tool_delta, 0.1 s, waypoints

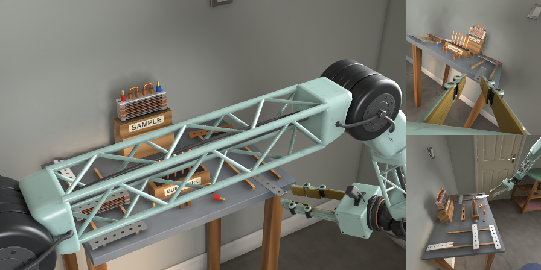R 250 970 1197, -73 29 62, 58 -20 79, 48. Base. Camera 1795, -1 53 85, 100 1 0

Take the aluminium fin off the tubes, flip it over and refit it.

R469496498475525523500 B500500500
